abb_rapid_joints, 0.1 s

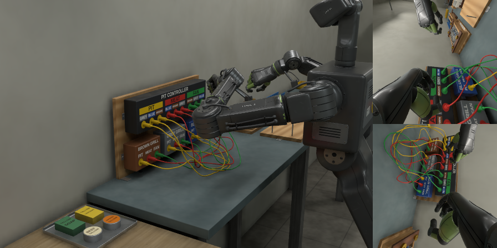R joints 25 72 -8 130 59 -67 -25, 471 -338 251, 56 -41 -72, 59 81 0, 9, tips 17 30 107, 18 64 108, 6 43 74, -10 40 66, -21 39 59. L joints 75 21 -71 108 31 -57 4, 550 -72 264, 74 -4 -67, -21 93 -29, 9, tips 17 -30 107, 18 -64 108, 6 -44 74, -10 -40 66, -21 -39 59. Torso joints 469. Base. Camera -276 1438 653, 50 -82 -28, -85 -52 0
T_ROB_R: MoveAbsJ [24.9,72.2,-8.0,129.8,58.7,-66.7,-24.9], vmax, fine, tool0;
T_ROB_R: g_MoveTo 8.5;
T_ROB_R: Set_thumb [17.2,29.9,106.6];
T_ROB_R: Set_index [17.9,63.7,107.9];
T_ROB_R: Set_middle [5.8,43.1,74.2];
T_ROB_R: Set_ring [-9.8,40.0,66.2];
T_ROB_R: Set_little [-21.3,39.1,59.5];
T_ROB_L: MoveAbsJ [74.7,21.3,-70.7,107.6,30.7,-56.6,3.7], vmax, fine, tool0;
T_ROB_L: g_MoveTo 9.4;
T_ROB_L: Set_thumb [17.3,-29.6,106.5];
T_ROB_L: Set_index [17.8,-64.3,108.0];
T_ROB_L: Set_middle [6.0,-43.8,74.3];
T_ROB_L: Set_ring [-9.5,-40.3,66.3];
T_ROB_L: Set_little [-21.0,-39.2,59.1];
Set_torso [468.5];
Set_base [0.0,0.0,0.0];

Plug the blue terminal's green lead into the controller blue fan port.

T_ROB_R: MoveAbsJ [25.2,72.3,-8.1,129.8,58.9,-67.0,-24.9], vmax, fine, tool0;
T_ROB_R: g_MoveTo 8.8;
T_ROB_R: Set_thumb [17.1,29.9,106.6];
T_ROB_R: Set_index [18.0,63.4,107.9];
T_ROB_R: Set_middle [5.7,43.3,74.5];
T_ROB_R: Set_ring [-9.9,40.1,65.6];
T_ROB_R: Set_little [-20.8,39.4,59.2];
T_ROB_L: MoveAbsJ [76.8,30.1,-69.2,115.9,35.6,-61.1,4.1], vmax, fine, tool0;
T_ROB_L: g_MoveTo 8.6;
T_ROB_L: Set_thumb [17.2,-29.6,106.7];
T_ROB_L: Set_index [17.8,-63.9,108.0];
T_ROB_L: Set_middle [5.9,-44.0,74.4];
T_ROB_L: Set_little [-20.7,-39.2,59.1];
Set_torso [467.0];
Set_base [0.1,0.0,0.0];
